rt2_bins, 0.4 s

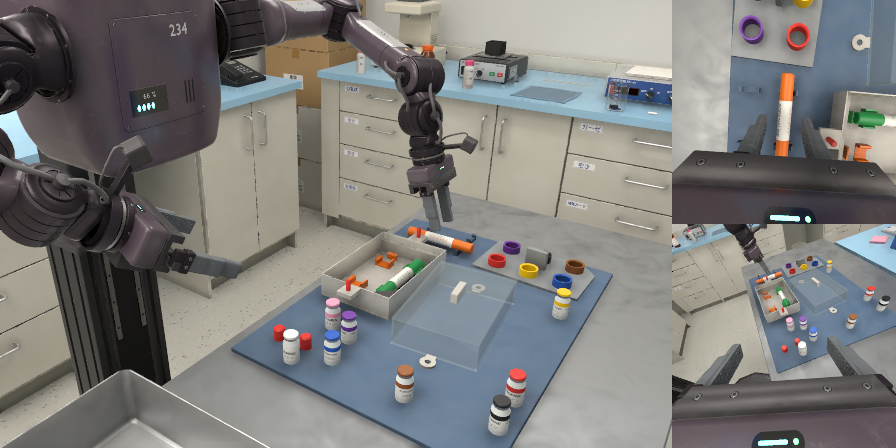R 351 -142 1073, 19 84 -51, 95 -28 -11, 110. L 420 411 916, 29 0 -96, -1 -100 0, 44. Base. Camera 868 -600 1420, -52 74 -43, 82 57 0

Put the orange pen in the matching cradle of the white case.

0 128 128 128 128 128 128 0 128 127 115 129 127 128 179 128 128 128
